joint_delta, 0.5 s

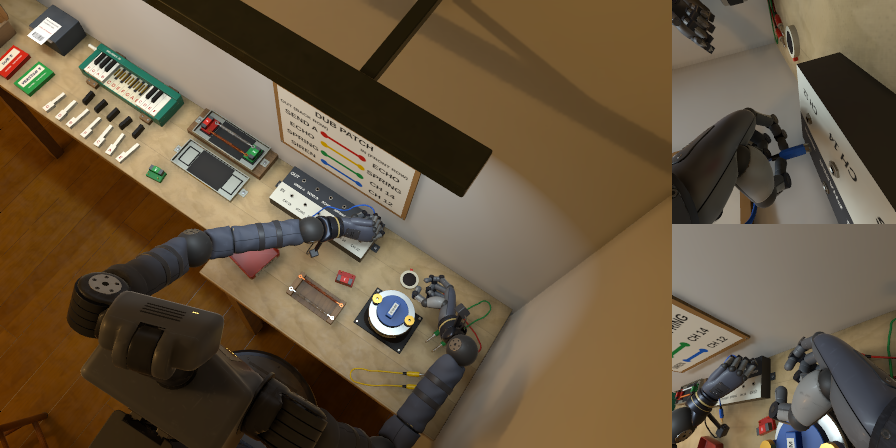R joints 5 33 10 91 82 -64 37, 534 -300 175, 11 94 -33, 90 -23 -36, 13, tips 17 27 106, 17 67 107, 6 44 74, -10 40 66, -21 39 60. L joints 43 3 -66 54 31 -6 -61, 676 -103 77, 89 -9 -44, 7 100 -5, 0, tips 12 -36 105, 22 -56 107, 6 -45 63, -10 -43 56, -22 -42 50. Torso joints 840. Base. Camera 53 -301 1647, 32 17 -93, 51 -86 2

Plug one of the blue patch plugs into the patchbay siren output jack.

R500500500502500500502501t500500500i500500500m500500500r500500500l500500500 L483510526538477466498512t502510501i499490500m500501504r500502502l500500502 B500500500
